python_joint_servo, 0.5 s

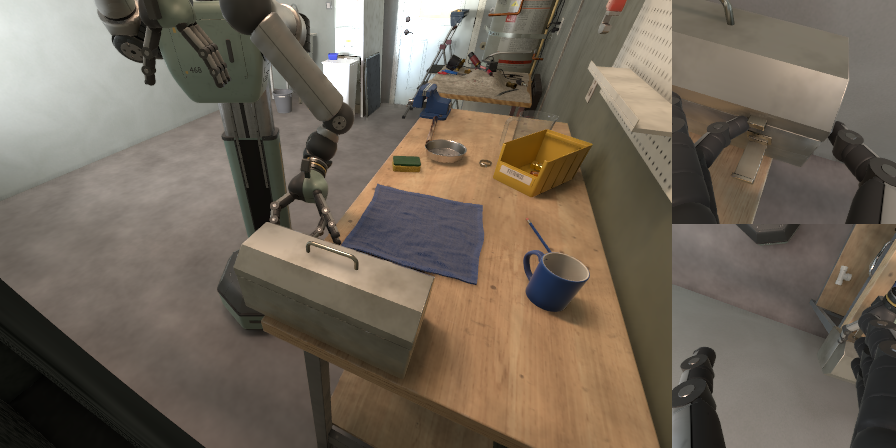R joints 145 -6 -116 79 -70 60 83, 481 71 383, 0 0 -100, 0 100 0, 126, tips 0 -75 145, 23 74 147, 0 74 147, -23 74 147. L joints 109 -10 141 113 71 -56 -123, 637 284 107, 86 -22 -45, -22 -97 5, 71, tips 0 49 145, 23 -92 138, 0 -40 146, -23 -92 138. Torso joints 790. Camera 1146 383 527, -78 -1 -62, -1 100 -1
right.servo_j([2.535, -0.108, -2.033, 1.378, -1.223, 1.044, 1.442])
right.gripper.move(0.126)
right.move_thumb(0.000, -0.075, 0.145)
right.move_index(0.023, 0.074, 0.147)
right.move_middle(0.000, 0.074, 0.147)
right.move_ring(-0.023, 0.074, 0.147)
left.servo_j([1.910, -0.167, 2.468, 1.970, 1.243, -0.977, -2.149])
left.gripper.move(0.071)
left.move_thumb(0.000, 0.049, 0.145)
left.move_index(0.023, -0.092, 0.138)
left.move_middle(0.000, -0.040, 0.146)
left.move_ring(-0.023, -0.092, 0.138)
torso.move(0.790)

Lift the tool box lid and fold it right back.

right.servo_j([2.534, -0.106, -2.030, 1.381, -1.223, 1.041, 1.445])
left.servo_j([1.942, -0.178, 2.471, 1.999, 1.241, -0.994, -2.177])
left.gripper.move(0.056)
left.move_thumb(0.000, 0.032, 0.143)
left.move_index(0.023, -0.084, 0.143)
left.move_middle(0.000, -0.014, 0.141)
left.move_ring(-0.023, -0.084, 0.143)
